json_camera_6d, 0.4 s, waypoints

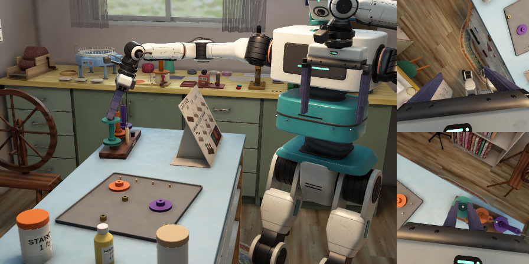R -334 -66 1751, -38 90 22, -20 -31 93, 25. L 327 -46 1138, -1 95 32, -81 -20 55, 128. Base. Camera 1419, 1 -95 -32
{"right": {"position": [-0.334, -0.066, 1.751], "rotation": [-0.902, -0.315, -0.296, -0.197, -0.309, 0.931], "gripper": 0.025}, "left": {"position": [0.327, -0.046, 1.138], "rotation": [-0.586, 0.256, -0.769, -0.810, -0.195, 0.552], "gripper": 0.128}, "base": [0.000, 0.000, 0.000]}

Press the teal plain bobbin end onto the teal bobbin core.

{"right": {"position": [-0.333, -0.067, 1.755], "rotation": [-0.906, -0.309, -0.290, -0.189, -0.318, 0.929], "gripper": 0.039}, "left": {"position": [0.326, -0.046, 1.139], "rotation": [-0.585, 0.255, -0.769, -0.811, -0.195, 0.552], "gripper": 0.128}, "base": [0.000, 0.000, -0.001]}
